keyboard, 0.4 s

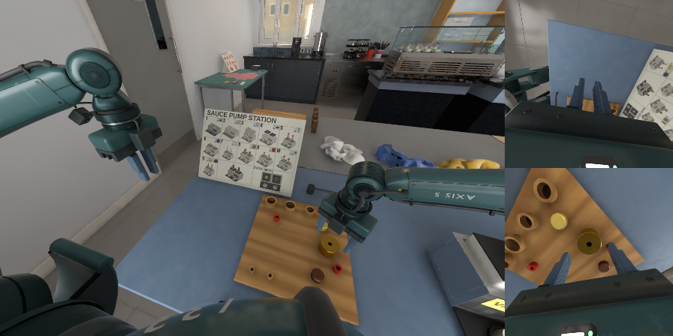R 219 434 240, 0 100 0, 64 0 -76, 69. L -245 257 305, 0 100 0, 34 0 94, 17. Base. Camera 518, 0 63 78, 100 0 0

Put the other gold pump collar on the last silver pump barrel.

R> f5
